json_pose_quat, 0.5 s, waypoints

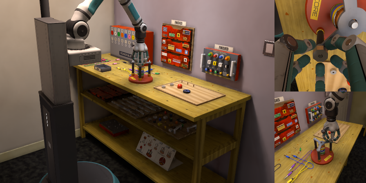R 567 91 157, 0 0 -100, 66 -75 0, 37, tips 0 -26 147, 26 -8 146, 16 22 146, -16 21 147, -26 -9 147. Base. Camera -574 -1649 704, 51 79 -35, 84 -54 1
{"arm": {"position": [0.567, 0.091, 0.157], "rotation": [0.002, 0.935, 0.355, -0.001], "gripper": 0.037, "thumb": [0.000, -0.026, 0.147], "index": [0.026, -0.008, 0.146], "middle": [0.016, 0.022, 0.146], "ring": [-0.016, 0.021, 0.147], "little": [-0.026, -0.009, 0.147]}, "base": [0.000, 0.000, 0.000]}

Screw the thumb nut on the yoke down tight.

{"arm": {"rotation": [-0.002, 0.621, 0.784, -0.002], "gripper": 0.038, "thumb": [0.000, -0.027, 0.146], "middle": [0.016, 0.022, 0.147], "little": [-0.026, -0.009, 0.146]}}
